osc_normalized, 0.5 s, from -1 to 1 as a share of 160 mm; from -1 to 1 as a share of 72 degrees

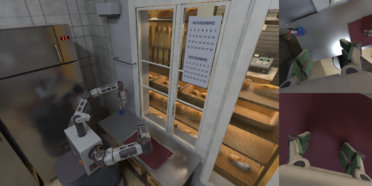R 580 -152 625, 0 0 -100, 0 -100 0, 94. L 660 270 973, 0 0 -100, 0 -100 0, 90. Camera -208 -1002 1944, 59 64 -50, 72 -69 -4

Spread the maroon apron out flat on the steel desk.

[0.001, 0.000, -0.081, 0.000, 0.000, 0.000, -0.68, 0.000, 0.000, 0.000, 0.000, 0.000, 0.000, -0.61]
